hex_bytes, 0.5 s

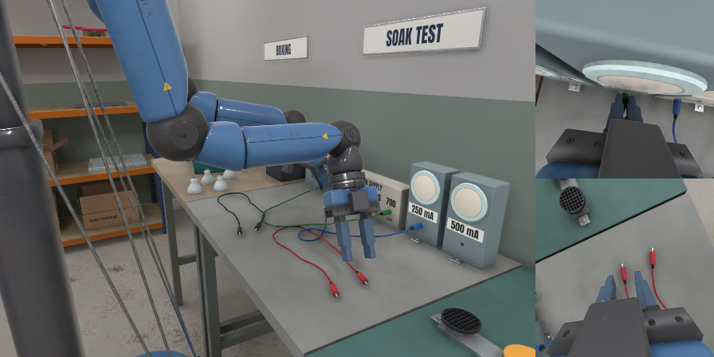R 165 340 615, 10 90 -42, -98 0 -22, 35. L 167 343 1066, 45 86 23, 44 0 -90, 10. Base. Camera 392, -1 29 96, 100 2 0

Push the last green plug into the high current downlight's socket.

7FB7FF7FD8087FE804A0789E811820808851801FF3804800800
